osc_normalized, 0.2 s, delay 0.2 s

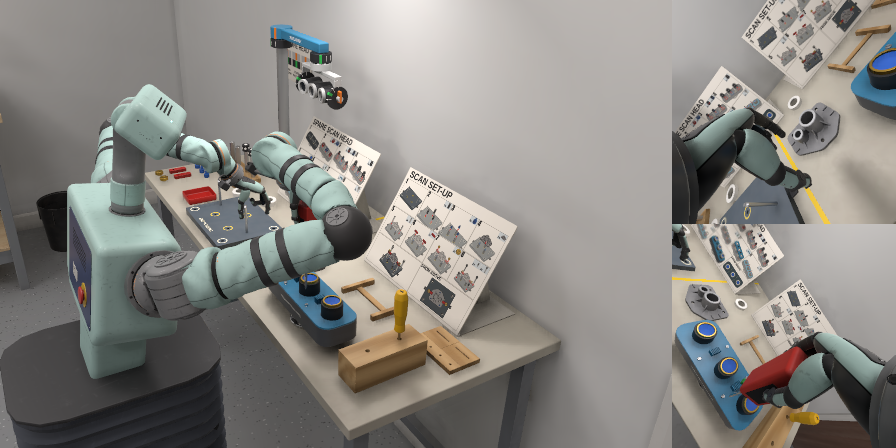R 421 -53 1112, -3 -3 -100, 96 26 -3, 36, tips 12 14 105, 17 63 106, 3 64 105. L 441 300 970, 0 1 -100, -100 9 0, 40, tips 13 -3 105, 13 -75 105, 6 -37 62. Base. Camera -151 -1180 1746, 44 77 -46, 87 -49 1

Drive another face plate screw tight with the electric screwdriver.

[-0.027, -0.052, -0.003, 0.000, 0.000, 0.000, 0.48, 0.000, 0.000, 0.000, 0.000, 0.000, 0.000, 0.000, 0.000, 0.000, 0.000, 0.000, 0.000, 0.000, 0.000, 0.000, 0.01, 0.000, 0.000, 0.000, 0.000, 0.000, 0.000, 0.000, 0.000, 0.000, 0.000, 0.000, 0.000]
